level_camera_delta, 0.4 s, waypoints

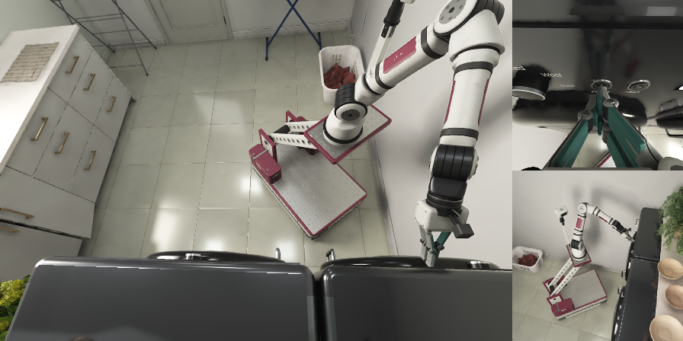R 346 670 60, -3 72 -70, -100 0 3, 0. Camera 1984, -11 90 43, 99 12 0

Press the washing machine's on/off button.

R500500504499500500500
